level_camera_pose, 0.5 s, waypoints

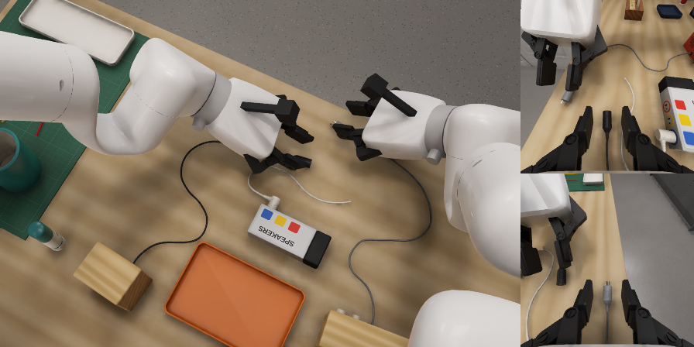R 154 838 392, -69 60 39, 50 0 87, 40. L 53 839 345, 79 56 -25, -30 0 -95, 40. Camera 896, 0 94 34, 100 0 0
R538710348431560539550500587040 L513710336579556475470500405040

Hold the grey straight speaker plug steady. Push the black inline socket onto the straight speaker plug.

R538712349431560540550500586040 L514712336579556475470500405040
